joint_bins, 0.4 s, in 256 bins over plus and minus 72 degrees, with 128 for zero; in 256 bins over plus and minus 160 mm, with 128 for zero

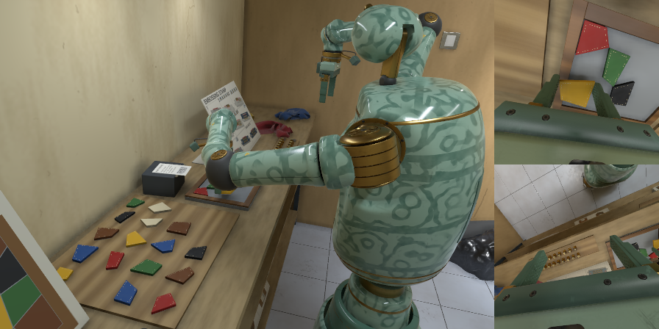R joints 29 135 -3 129 164 -94 53, 307 -363 311, 0 0 -100, 0 100 0, 110. L joints 81 7 -75 75 110 -119 -63, 528 4 57, -1 0 -100, 21 -98 0, 58. Torso joints 278. Base. Camera 31 909 585, 38 -83 -40, -90 -43 4

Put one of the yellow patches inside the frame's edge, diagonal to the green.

128 128 128 128 128 128 128 255 125 122 130 119 121 130 102 123 128 128 128 128
